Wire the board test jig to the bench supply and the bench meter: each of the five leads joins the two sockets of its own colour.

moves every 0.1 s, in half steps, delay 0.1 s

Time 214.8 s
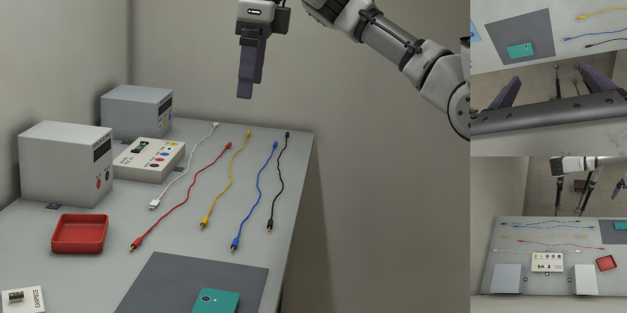C520 R507556472496600496514504599110e544528552

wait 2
R498504502500498500500
R497508504498492498500e502502504
R495514507498488496500e507502509
R493518509495484495500e509502511
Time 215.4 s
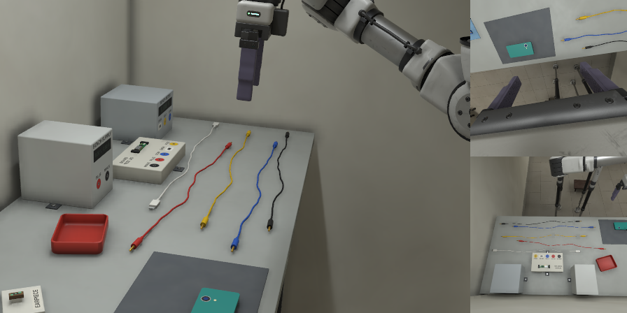C520 R506557473497600495510505599110e545529552

R491524511493478495500e512506515
R490528515491474495500e514508518
R488532520491470495500e515510520
R486536520489468495500e517510522
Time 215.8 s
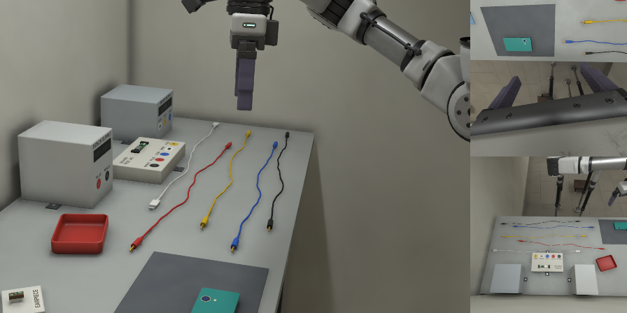C520 R505562476502599490494510599110e547530556

R485540522485466496500e521510524
R485544528484462498500e526512527
R486546532482460500500e528512529
R484548532478460503500e530514531
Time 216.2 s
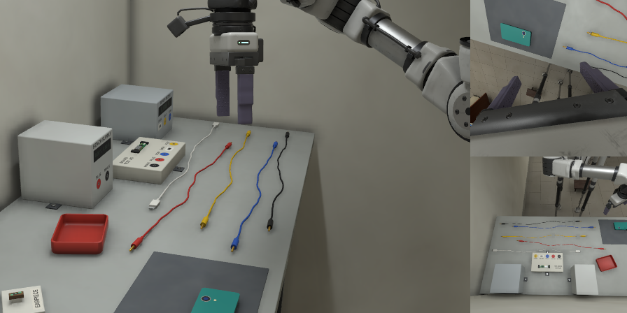C520 R501571481508598481468521593110e551532561

R484550534476460505500e530514529
R483550538477460509500e534514530
R483550542475460511500e536516530
R485552544476462515500e536516528
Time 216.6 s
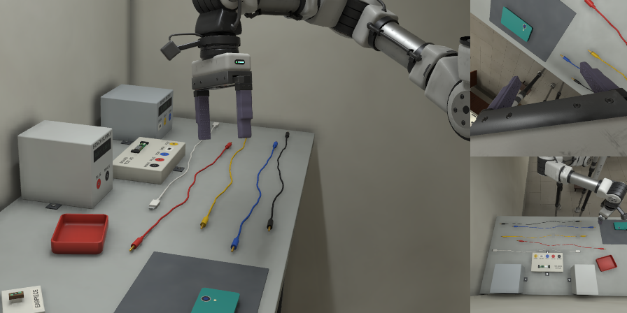C520 R498582488512594467442534575110e558535567

R488552546476464519500e538516528
R488552548476466521500e539510525
R488550550479468525500e539510523
R490548550481472527500e539514523
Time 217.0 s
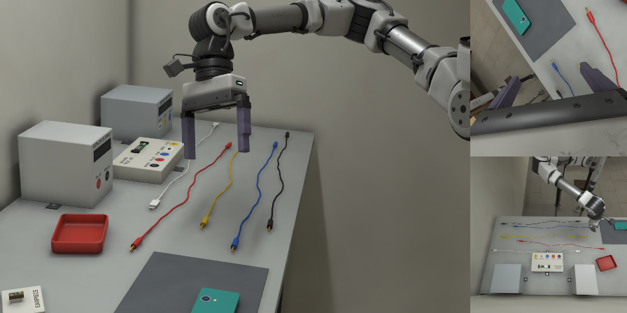C520 R495593498510588453421536550110e566538573

R492546549483474526500e537516522
R494546549485476526500e537516520
R496544547489480528500e534512516
R498540545491482525500e532510514
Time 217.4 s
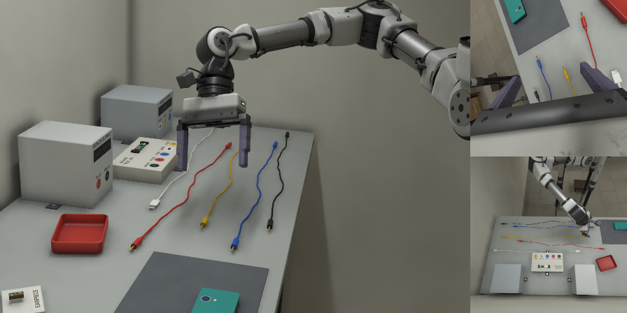C520 R493603509502582443408524531110e573542577

R499534542493484523500e530508512
R499532538495488521500e528506511
R500528532496490519500e525504509
R501522526498492516500e521506507
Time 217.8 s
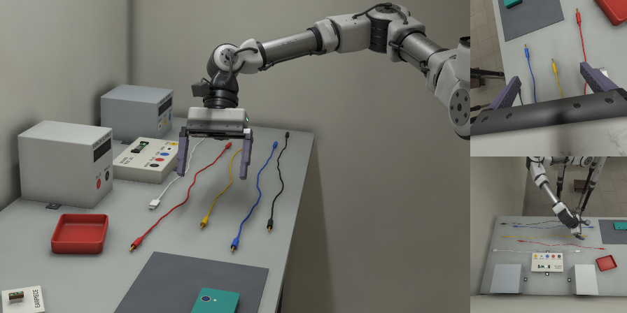C520 R493610517494579439402509520110e580544580

R501518522498494512500e517506506
R500512514499496508500e508502503
R499506508500498504500e504500501
R500502504500498502500e500500500
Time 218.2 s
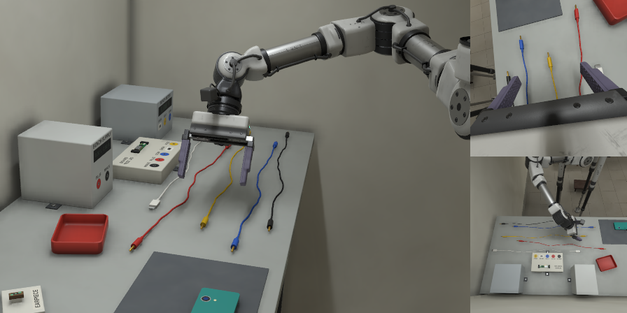C520 R493613521490578438401501516110e583545581

hold
hold
hold
R499508492500500500460
R498518484500500500460
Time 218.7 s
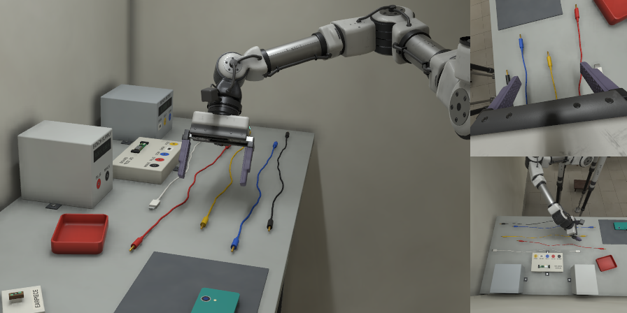C520 R493613522490578438401500515110e583545581

R498522480500500500460
R496522482
R498522482500502500460
R498524480500502500460
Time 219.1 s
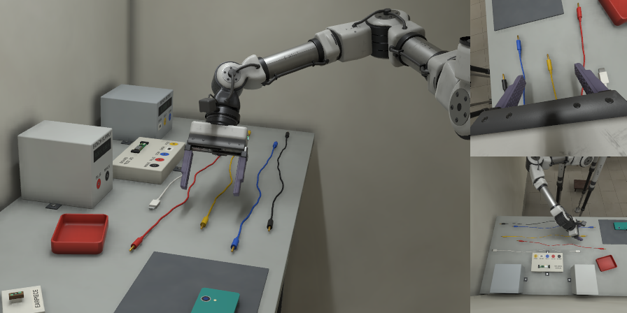C520 R492618518490578438401500516084e581547581

R496524480500500500460
R496522480500500500467
R496522480
R498524482
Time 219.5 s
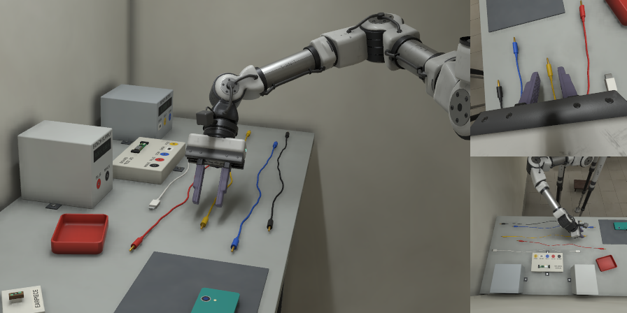C520 R492623513490578438401500516030e578549580

R498524486
R499524490
R499520494
R500514498
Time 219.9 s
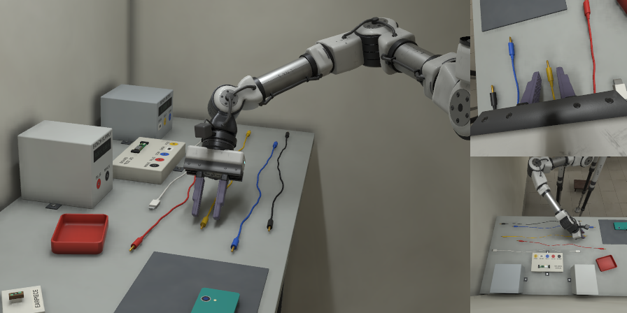C520 R491628511490578438401500516030e576551580

R500506502
R500502502
hold
R498500500500500500470
hold
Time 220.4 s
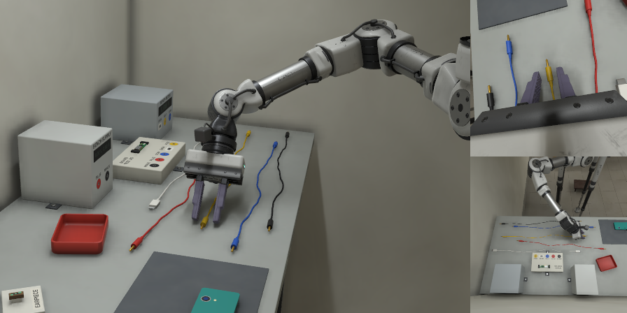C520 R491630511490578438401500516030e576552580

R500500500
hold
hold
hold
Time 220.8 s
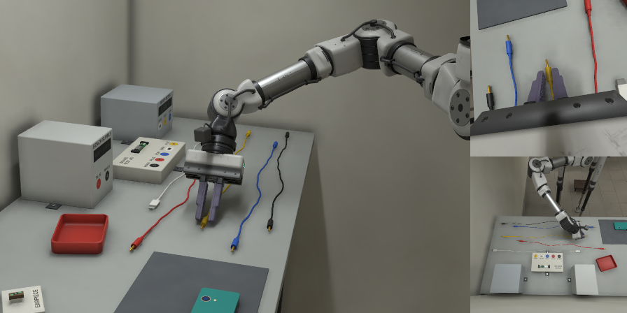C520 R491630511490578438401500516010e576553580

hold
hold
R498482502
R497464508504496503500
R494450529515488510500
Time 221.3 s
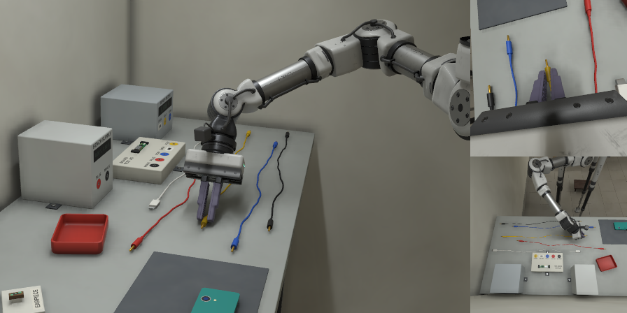C520 R491628511490578438401500516009e576552580

R492444549526478517500
R488440564533470522500e511432489
R486444568535468526500
R491452576537468526500
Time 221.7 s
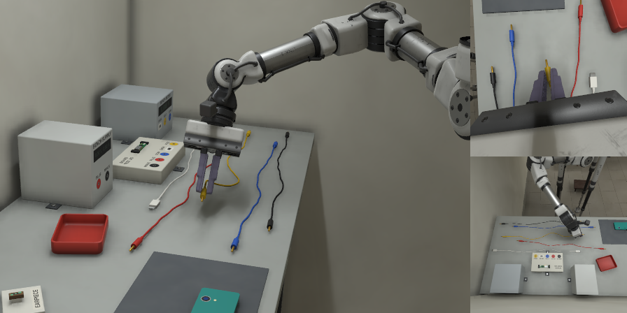C520 R489617520488586450401487501009e578541579

R496462581537468526500e532474502
R499472589537468526500e544494511
R502482596537470526500e548496510
R507490602537470526500e553490507
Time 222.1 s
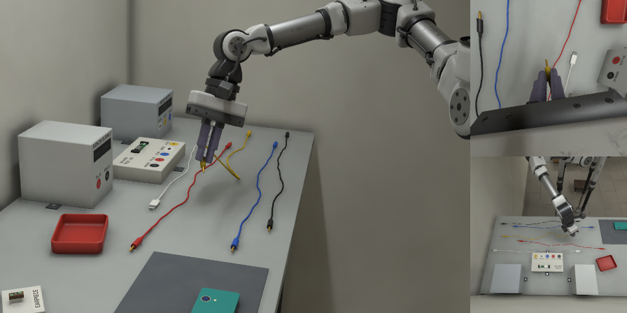C520 R488608537480594471408472472009e585534579

R511494603537468526500
R513496603537468526500
R511498601537470526500
R502500596537470526500
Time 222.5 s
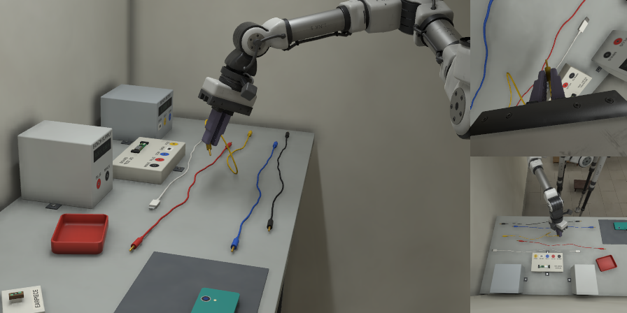C520 R490607559466594491425467443009e597533580

R493500592537468526500
R481500587537468526500
R468500581537470526500
R453502572537470526500
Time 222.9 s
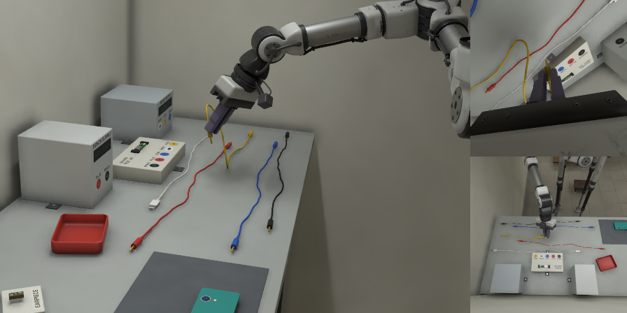C520 R488607579449586505447473420009e606537582

R440504566537468526500
R431504557535470526500e473532507
R430504549531472524500e466524504
R444502537524480517500
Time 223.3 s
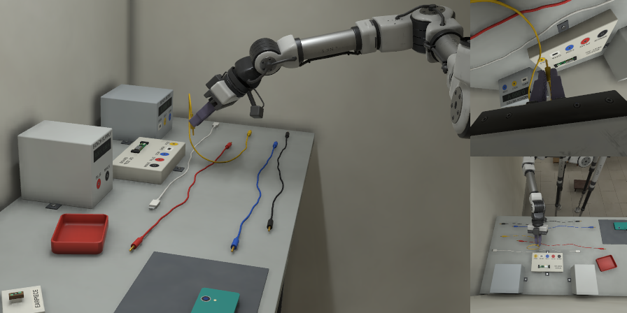C520 R476607593432572513471489405009e604544584

R463502525518486512500
R481500510
R494500503
hold
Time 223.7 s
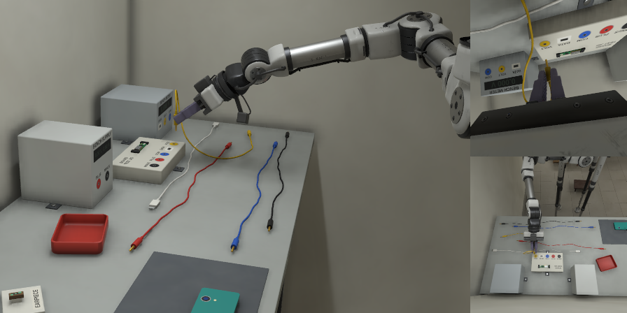C520 R468608599424563514483500402009e600547584

hold
R496514499
R496528497500500502500
R496532497
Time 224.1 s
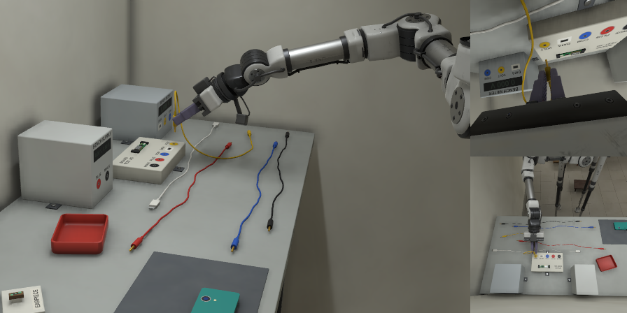C520 R467610599424563514482500402009e599548584

R498528498
R500522498
R500520500
R500518500
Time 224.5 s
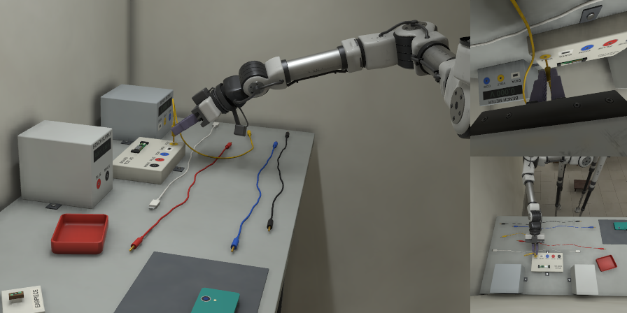C520 R467615599423562514482500402009e599552585

R500518500
R500520500
R500528500
R500532500
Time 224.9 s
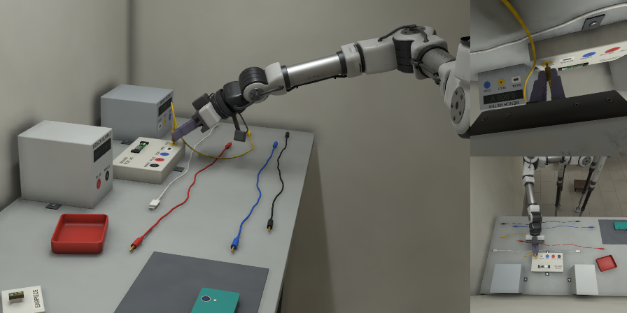C520 R467619599423562514482500402009e598555585

R500534500
R500534500
hold
hold
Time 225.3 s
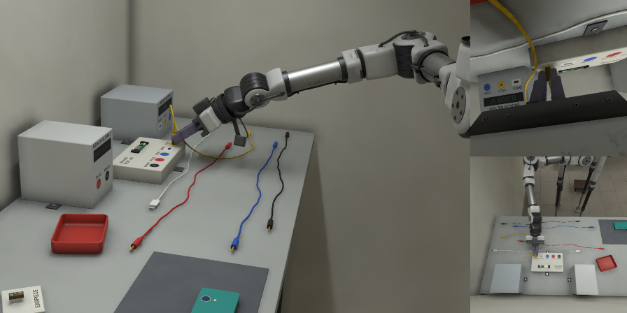C520 R467620599421560514483500402009e599558585

hold
hold
hold
R500520500
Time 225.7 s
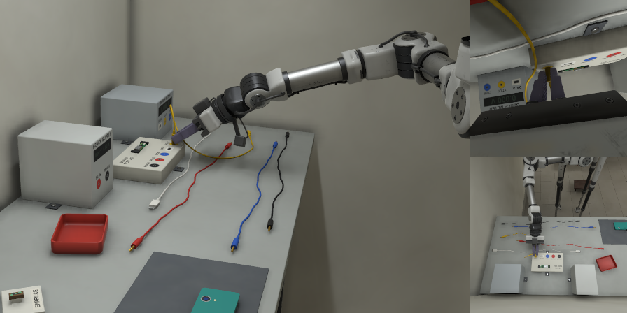C520 R467620599421560514483500402009e599558585

R500514500
R500508500
R500504500499500494513
R500502500
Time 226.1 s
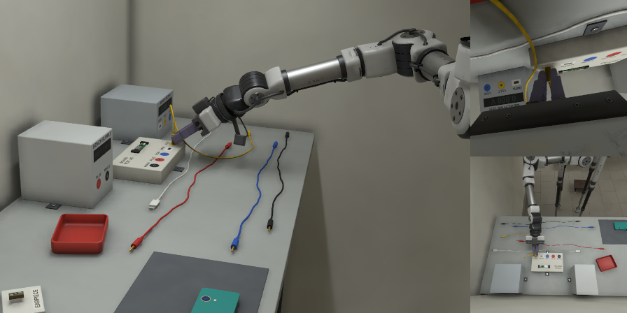C520 R467620599422561514483500402009e599557585

hold
hold
R502498500
R514490496
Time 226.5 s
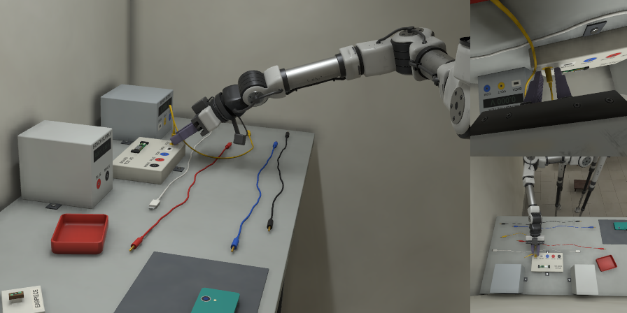C520 R467620599423563513483500402022e598556585

R525480493500502500500
R534472484496504497500
R539470471489510493500
R536476449478518487500
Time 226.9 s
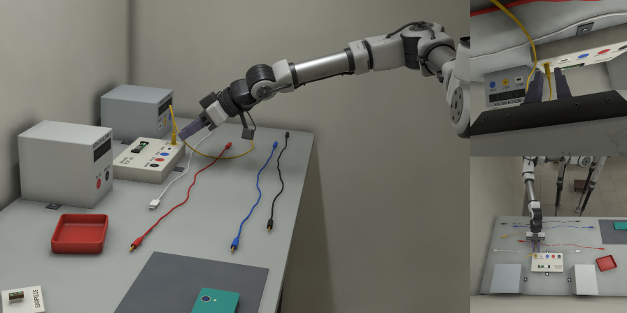C520 R471617597424563514481499402022e603553585

R532484434469526480500
R527490426465530476500
R527494426463530474508
R529496422463530474500
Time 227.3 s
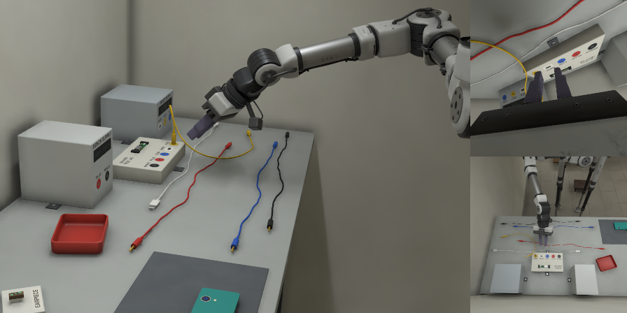C520 R479613582438577512460482410022e604545584

R530496416463530474500
R533500407463530474500
R532502403465530474500
R533502405465530476500
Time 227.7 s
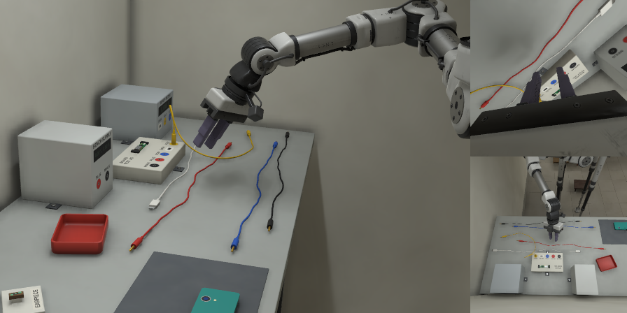C520 R486612564455589501437469429030e600540583

R531502409463530476500
R531502411463532474500
R529502412463530474500
R529502410463530474500
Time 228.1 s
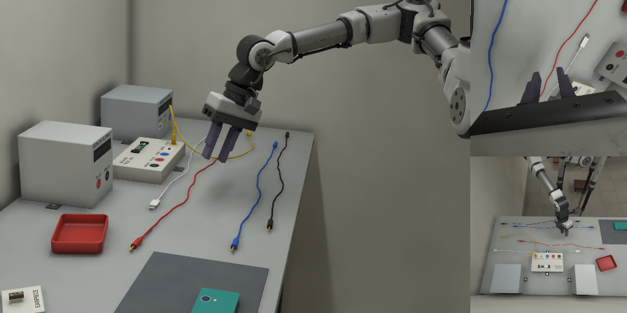C520 R493612544471594485417467454030e595538582

R529504412463530476500
R529506412465530476500
R527508412465530476500
R527510412463530474500
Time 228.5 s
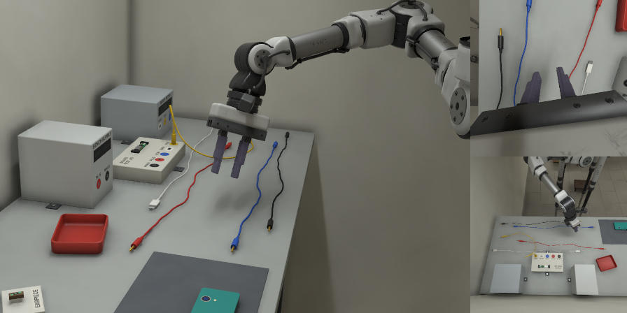C520 R500613525482592465405475483030e592541582

R528514414463530474500
R524516418465530476500
R523516425469526480500e497526504
R517512443476520485500
